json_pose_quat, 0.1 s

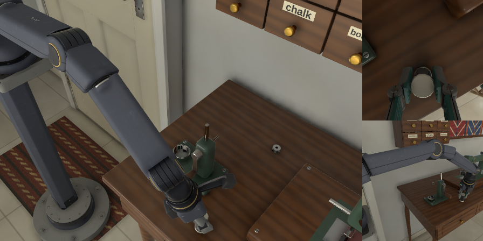R 740 64 40, 17 29 -94, 87 -50 0, 28. Camera 963 -239 767, -47 50 -73, 73 68 -1
{"arm": {"position": [0.740, 0.064, 0.040], "rotation": [0.087, -0.853, -0.492, -0.149], "gripper": 0.028}}

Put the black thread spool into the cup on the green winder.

{"arm": {"position": [0.733, 0.065, 0.074], "rotation": [0.085, -0.855, -0.488, -0.151], "gripper": 0.019}}
